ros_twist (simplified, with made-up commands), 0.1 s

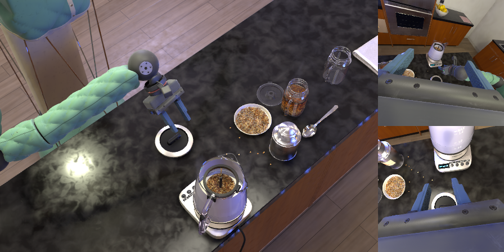R 806 22 202, 64 7 -76, 11 -99 0, 45. L 634 241 576, 82 -44 -37, -42 -90 13, 110. Camera 1465 -472 1470, -42 34 -84, 65 76 -2

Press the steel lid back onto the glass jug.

right_twist: {linear: {x: -0.148, y: 0.023, z: -0.161}, angular: {x: -0.01, y: -0.03, z: -0.14}}
right_gripper: {position: 0.064}
left_twist: {linear: {x: 0.000, y: 0.000, z: 0.000}, angular: {x: 0.00, y: 0.00, z: 0.00}}
left_gripper: {position: 0.110}
